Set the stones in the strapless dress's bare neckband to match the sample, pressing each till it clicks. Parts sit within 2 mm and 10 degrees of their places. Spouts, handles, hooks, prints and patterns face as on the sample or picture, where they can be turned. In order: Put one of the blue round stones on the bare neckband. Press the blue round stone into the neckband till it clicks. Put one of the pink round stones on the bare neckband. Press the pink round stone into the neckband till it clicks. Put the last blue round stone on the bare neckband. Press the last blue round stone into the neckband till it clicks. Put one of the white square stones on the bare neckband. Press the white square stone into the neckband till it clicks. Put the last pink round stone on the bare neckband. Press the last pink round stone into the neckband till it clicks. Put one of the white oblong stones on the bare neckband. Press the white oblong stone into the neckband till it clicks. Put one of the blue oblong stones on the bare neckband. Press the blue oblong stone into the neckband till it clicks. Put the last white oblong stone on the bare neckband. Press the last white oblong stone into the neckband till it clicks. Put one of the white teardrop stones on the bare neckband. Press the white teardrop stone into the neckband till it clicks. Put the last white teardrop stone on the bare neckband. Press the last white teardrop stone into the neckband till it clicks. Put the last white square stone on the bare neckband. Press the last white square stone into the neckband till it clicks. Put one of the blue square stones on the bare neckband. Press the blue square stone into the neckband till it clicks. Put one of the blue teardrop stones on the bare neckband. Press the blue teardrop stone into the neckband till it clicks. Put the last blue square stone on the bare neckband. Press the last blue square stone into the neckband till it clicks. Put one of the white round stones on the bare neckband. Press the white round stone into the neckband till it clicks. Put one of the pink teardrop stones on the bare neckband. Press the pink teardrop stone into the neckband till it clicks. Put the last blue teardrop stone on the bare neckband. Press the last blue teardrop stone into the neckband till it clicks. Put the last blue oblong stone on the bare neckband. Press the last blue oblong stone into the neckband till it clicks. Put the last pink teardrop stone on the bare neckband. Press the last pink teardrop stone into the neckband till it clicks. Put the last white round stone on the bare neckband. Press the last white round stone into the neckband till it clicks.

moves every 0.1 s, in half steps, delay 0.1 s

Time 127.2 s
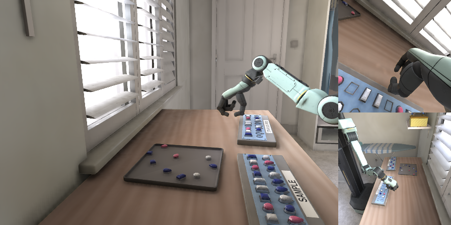C513 R565573524501600500405501532008t522537629i524576631m508552589r487548580e640551456

R421500432501498502500
R423500432498498501500
R420500431498498501500
R420500431501498502500
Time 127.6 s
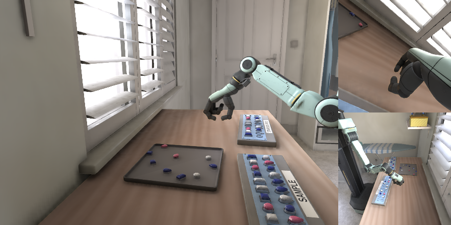C513 R550573511501600500405501530007t522537629i524576631m508552589r487548580e635551451

R421500432501498502500
R423500432
R423500432500496500500
R421500432
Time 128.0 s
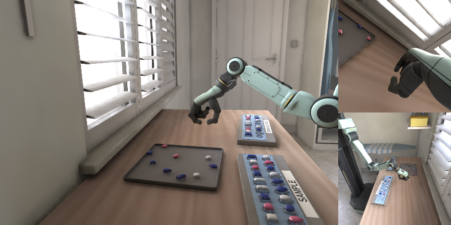C513 R532573496500600500404500529007t522537629i524576631m508552589r487548580e627549446

R421500432
R421500432499498503500
R421498432
R423498432501498502500
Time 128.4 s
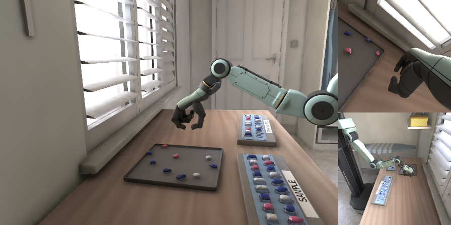C513 R513573479501600500404501527007t522537629i524576631m508552589r487548580e614543440

R423502432
R421506432501498502500
R424510433
R428512438499498503500
